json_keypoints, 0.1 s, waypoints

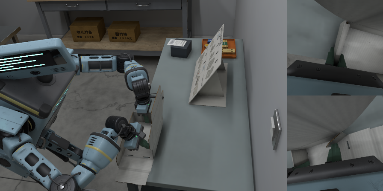R 590 -79 844, 48 25 -84, -7 -95 -32, 0. L 549 112 820, 7 -1 -100, -2 -100 0, 9. Base. Camera 854 -910 1832, -23 75 -62, 97 21 -10
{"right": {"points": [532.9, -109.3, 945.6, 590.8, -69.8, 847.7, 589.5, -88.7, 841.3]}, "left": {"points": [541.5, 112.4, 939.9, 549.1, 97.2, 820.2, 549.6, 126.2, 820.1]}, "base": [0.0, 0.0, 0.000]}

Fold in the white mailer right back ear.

{"right": {"points": [534.1, -109.4, 944.6, 592.5, -69.3, 847.2, 591.2, -88.2, 840.8]}, "left": {"points": [540.9, 111.5, 936.0, 548.9, 101.0, 816.3, 549.1, 121.3, 816.3]}, "base": [0.2, 0.2, 0.000]}
